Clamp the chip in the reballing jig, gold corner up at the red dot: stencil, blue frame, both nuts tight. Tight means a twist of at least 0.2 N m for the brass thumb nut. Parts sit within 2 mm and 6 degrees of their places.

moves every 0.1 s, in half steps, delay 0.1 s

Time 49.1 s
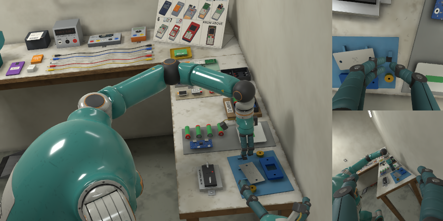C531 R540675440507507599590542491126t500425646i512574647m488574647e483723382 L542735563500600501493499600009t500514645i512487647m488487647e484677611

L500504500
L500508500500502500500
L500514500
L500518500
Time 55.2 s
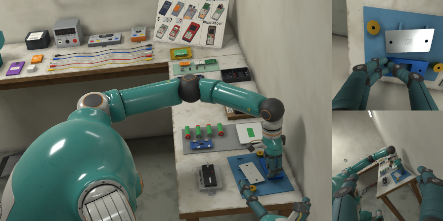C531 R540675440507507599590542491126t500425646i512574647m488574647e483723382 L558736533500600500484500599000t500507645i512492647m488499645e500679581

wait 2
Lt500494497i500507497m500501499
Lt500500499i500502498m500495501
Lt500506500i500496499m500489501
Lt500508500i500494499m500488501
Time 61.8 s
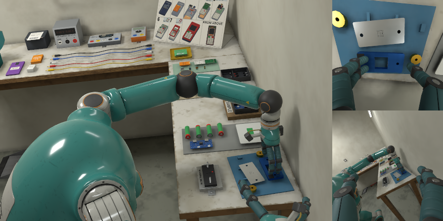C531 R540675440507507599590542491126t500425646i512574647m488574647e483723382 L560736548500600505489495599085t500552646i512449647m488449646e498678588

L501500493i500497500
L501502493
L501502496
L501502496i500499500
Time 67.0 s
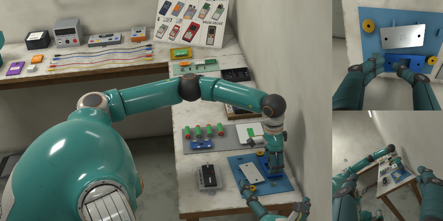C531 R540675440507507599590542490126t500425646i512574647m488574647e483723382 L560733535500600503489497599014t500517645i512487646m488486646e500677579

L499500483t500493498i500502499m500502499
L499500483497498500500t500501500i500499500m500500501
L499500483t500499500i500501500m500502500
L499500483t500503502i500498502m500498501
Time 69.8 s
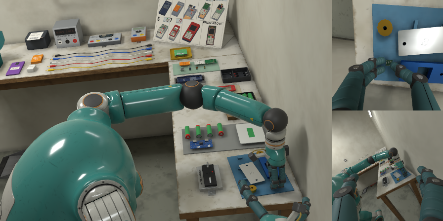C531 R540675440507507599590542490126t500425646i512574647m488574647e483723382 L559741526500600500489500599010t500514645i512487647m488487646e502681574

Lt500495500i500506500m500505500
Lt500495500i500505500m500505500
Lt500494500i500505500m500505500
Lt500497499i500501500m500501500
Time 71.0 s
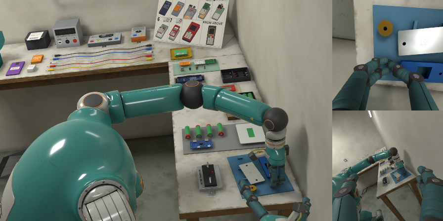C531 R541675440507507599590542490126t500425646i512574647m488574647e483723382 L559739526500600500489500599000t500508645i512492648m488499644e502681574

L483452504e498466514
L467454510500502500500
L444460517
L423470522500504500500
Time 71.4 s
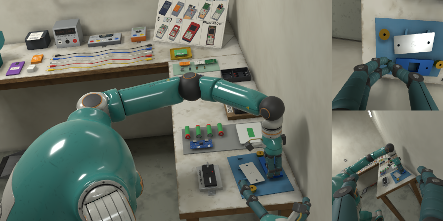C531 R540675440507507599590542491126t500425646i512574647m488574647e483723382 L554728527500600500490500599000t500508646i512492648m488499645e499673582

L406484526
L398496529500504503500
L395500530500504503500
L397502528500504503500
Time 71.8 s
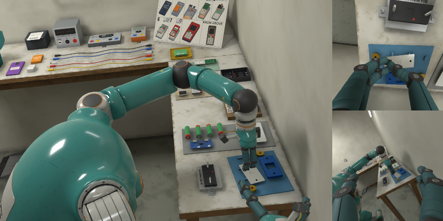C531 R540675440507507599590542491126t500425646i512574647m488574647e483723382 L534725533501600501493499600000t500508646i512492648m488499645e492672599

L401500526500504503500
L415502523500504503500
L434504519
L458508513500502500500
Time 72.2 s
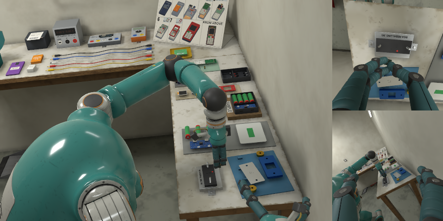C531 R540675440507507599590542491126t500425646i512574647m488574647e483723382 L514725539501600501496499600000t500508646i512492648m488499645e485671609

L479514505500502500500
L492516500
L497514500
L500508500
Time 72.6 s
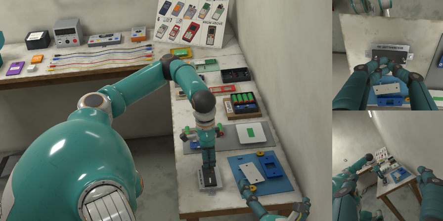C531 R540675440507507599590542491126t500425646i512574647m488574647e483723382 L509728540501600501497499600000t500508646i512492648m488499645e484672611

hold
hold
L502502504497494500500
L502504507493486499500
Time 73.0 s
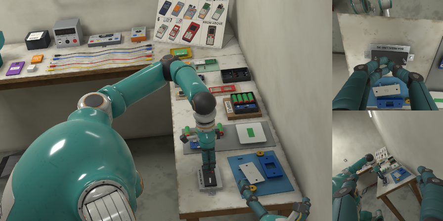C531 R540675440507507599590542491126t500425646i512574647m488574647e483723382 L509729540501600500496500600000t500508646i512492648m488499645e484673611

L502506507490484499500
L499510504492488500500e484476515
Re503502500 L500510503493488499500e479416505
L502512504496490499500e480412498
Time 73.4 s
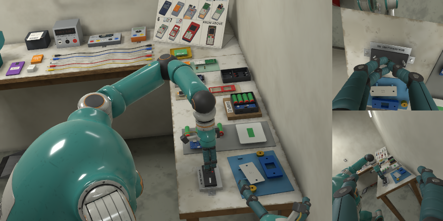C531 R540675440507507599590542490126t500425646i512574647m488574647e483723382 L510730541501600495487505599000t500508646i512492648m488499645e481672614

L502514504497494500500e490456496
L500522503e498484496
L500520503e501486493
L500514500e500488497
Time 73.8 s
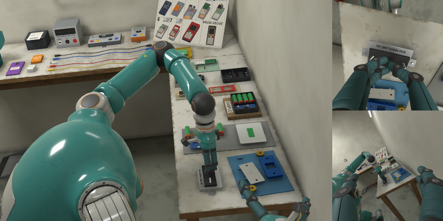C531 R540675440507507599590542490126t500425646i512574647m488574647e483723382 L510734542502600493482507598000t500508646i512492648m488499645e479659613

L499510499e501492496
Le500492497
hold
hold
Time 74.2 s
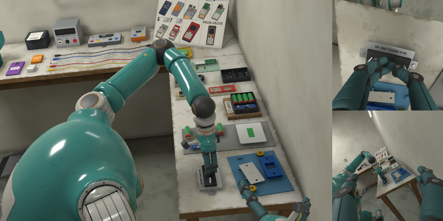C531 R540675440507507599590542491126t500425646i512574647m488574647e483723382 L510736542502600493482507598000t500508646i512492648m488499645e479657612

L500502500
Lt500493497i500508496m500500499
L500504500t500500499i500502498m500494501
L500504500500498500500t500505500i500496499m500489502
L501504499t500507500i500495499m500489502e501494496
L500502497t500508501i500494499
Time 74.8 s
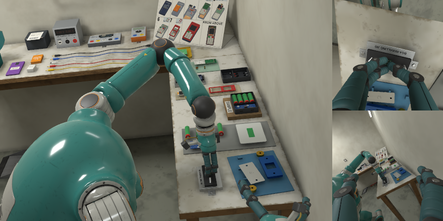C531 R540675440507507599590542490126t500425646i512574647m488574647e483723382 L510736542502600493481507598000t500508644i512491647m488492646e479656612

L501502496t500508501
L503502494t500507502i500498500e504488490
L502502491t500506502e505482486
L502502491t500506502e504486490
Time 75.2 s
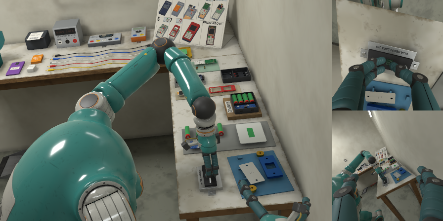C531 R540675440507507599590542491126t500425646i512574647m488574647e483723382 L510736541502600493481507598009t500513644i512488646m488487647e479655611

L503500494e502488491
L501496499i500496502
L500488500t500502501i500495502
L500480503t500498500i500495502
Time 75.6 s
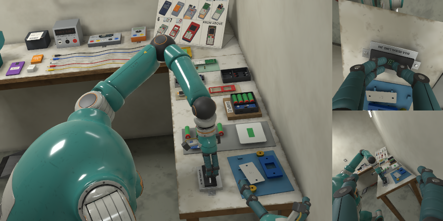C531 R540675440507507599590542490126t500425646i512574647m488574647e483723382 L510735540502600493481507598014t500518646i512488647m488487647e479652609

L500474506t500496500i500498500
L499474507t500496499i500500499
L499480507i500501499
L500486506
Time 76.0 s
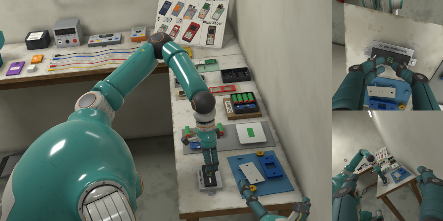C531 R540675440507507599590542491126t500425646i512574647m488574647e483723382 L510730541502600493481507598012t500515646i512486647m488487647e477650611

L500492503
hold
hold
L500502497503506500500
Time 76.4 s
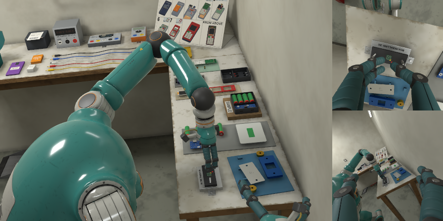C531 R540675440507507599590542491126t500425646i512574647m488574647e483723382 L510729542502600493481507598011t500514645i512486647m488487647e476649611

L500504497506514500500
L500508497509518502500
L498512496511520502500
L498516496507514501500
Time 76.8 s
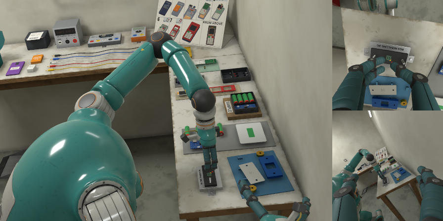C531 R540675440507507599590542491126t500425646i512574647m488574647e483723382 L510729541501600497490503599011t500514645i512486647m488487647e478650609

L500518500504506501500
L499520501
L500520500
L500518500
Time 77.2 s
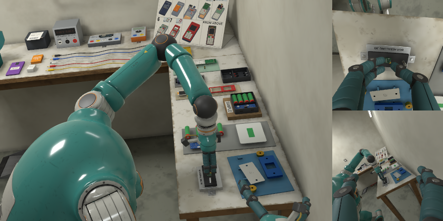C531 R540675440507507599590542490126t500425646i512574647m488574647e483723382 L510733541500600501496499600011t500514645i512486647m488487647e481651606

L500514500
L500510500
L500506500
L500506500
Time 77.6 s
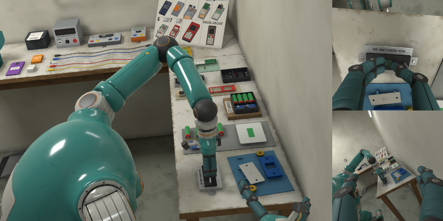C531 R540675440507507599590542491126t500425646i512574647m488574647e483723382 L510736541500600501496499600010t500514645i512487646m488487646e482653606

Li500501500
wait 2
Lt500496500i500505500m500505500
hold
Lt500496500i500505500
Lt500496500i500505500m500505500
Lt500496500i500505500m500502500
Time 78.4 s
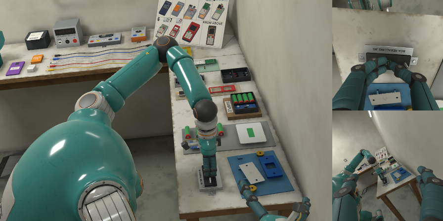C531 R540675440507507599590542491126t500425646i512574647m488574647e483723382 L510736541500600501496499600003t500511645i512491646m488491646e482653606

Lt500496500i500499500m500499500
Lt500498500i500501500m500501500
L500506503500500500500t500499499i500503499m500503499
Lt500497498i500505498m500505498
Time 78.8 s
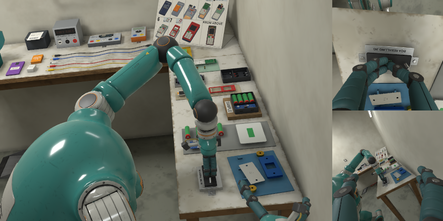C531 R540675440507507599590542491126t500425646i512574647m488574647e483723382 L510736541500600501496499600000t500507645i512492646m488492646e482653606

hold
Lt500498499i500504499m500503499
L499504504
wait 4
L499504501501502501500
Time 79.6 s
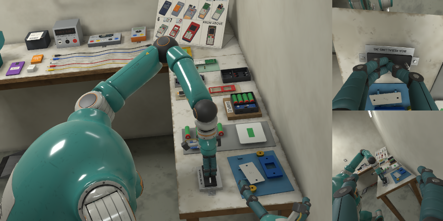C531 R540675440507507599590542491126t500425646i512574647m488574647e483723382 L510736541500600500496500600000t500505644i512493646m488495645e482653606

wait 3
Lt500500499i500502499m500501500
Lt500504501i500498500m500497501
L497502503t500507502i500494501m500493501
L499498501t500508502i500493501m500492501
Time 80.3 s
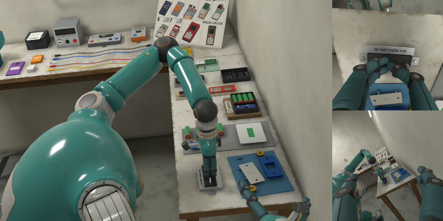C531 R540675440507507599590542491126t500425646i512574647m488574647e483723382 L510736540500600500497499600000t500507644i512493646m488495646e482653606

L499488501i500493501m500491501
L500480500t500505501
L500476500t500502500i500498500m500498500
L500476500
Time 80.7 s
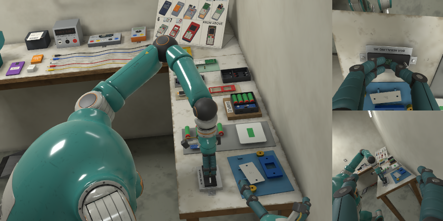C531 R540675440507507599590542491126t500425646i512574647m488574647e483723382 L509733541500600501497499600011t500514646i512487647m488486647e481651606

L500480500m500501500
L500484500
hold
hold
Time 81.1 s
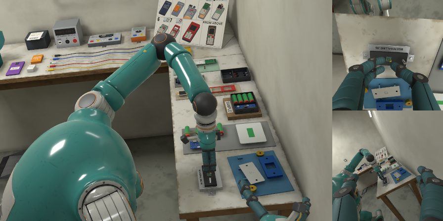C531 R540675440507507599590542491126t500425646i512574647m488574647e483723382 L509729541500600501497499600011t500515645i512486647m488487647e480650607

hold
L504498501500506500500t500509500i500492500m500491500
L510496501500516500500t500517500i500483500m500483500e500496497
L533496503499546499500e507504493
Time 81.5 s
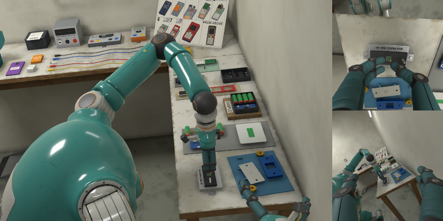C531 R540675440507507599590542491126t500425646i512574647m488574647e483723382 L510729541500600501499499600013t500516645i512485647m488486647e480650607

L557498503499574499500e515518492
L580502507499590499500e525528485
L595508508500596497500
L598512508500598497500
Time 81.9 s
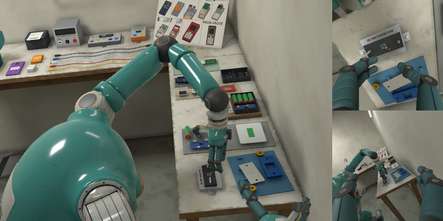C531 R540675440507507599590542490126t500425646i512574647m488574647e483723382 L521729542499600500546500589044t500531645i512470647m488470647e483653605

L590516508500594497500
L568512505500580497500
L543508503500562497500
L520502502500536497500
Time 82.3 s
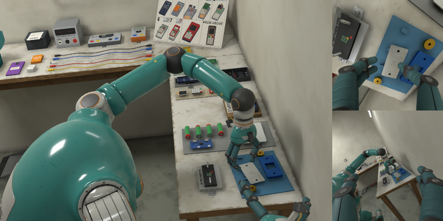C531 R541675440507507599590542490126t500425646i512574647m488574647e483723382 L540732543499600500591501541045t500532645i512469647m488470647e490661599

hold
L500500500
L500500500
hold
